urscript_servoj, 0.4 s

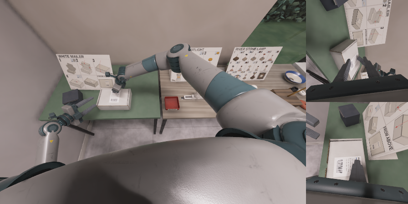R joints 76 -1 -113 70 -103 32 12, 642 212 104, 19 49 -85, 93 -36 0, 0. L joints -17 30 14 117 -111 49 61, 529 340 165, 76 -48 -44, 46 -8 88, 50. Torso joints 856. Base. Camera 120 -9 783, 48 -9 -87, -18 -98 0
servoj([1.3307, -0.0216, -1.9803, 1.2251, -1.8063, 0.5619, 0.2130]) # right
rq_move(255) # right
servoj([-0.2901, 0.5159, 0.2417, 2.0465, -1.9415, 0.8558, 1.0620]) # left
rq_move(155) # left
set_torso([0.856])
set_base([0.000, 0.000, 0.0000])

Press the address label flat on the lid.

servoj([1.3436, -0.0158, -2.0067, 1.3388, -1.9555, 0.5737, 0.4091]) # right
servoj([-0.2911, 0.5151, 0.2411, 2.0448, -1.9406, 0.8540, 1.0586]) # left
set_torso([0.858])
set_base([0.000, 0.000, -0.0001])
